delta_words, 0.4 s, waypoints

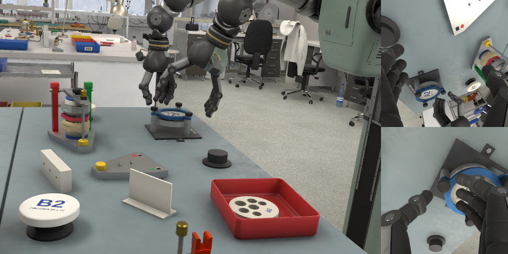R -84 273 1247, 0 100 0, 64 0 77, 33, tips 0 -26 145, 23 24 146, 0 25 146, -23 24 146. L 6 206 994, -39 90 17, -92 -37 -14, 112, tips 0 66 145, 23 -64 147, 0 -64 147, -23 -64 146. Base. Camera 1241, 2 27 96, 100 -8 0

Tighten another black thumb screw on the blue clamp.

R left 2 down 16 away 1 ccw 52 close 1t500500500i500500500m500501501r500500500 L right 0 open 1t500500500i500500500m500499500r500500500 B500500500
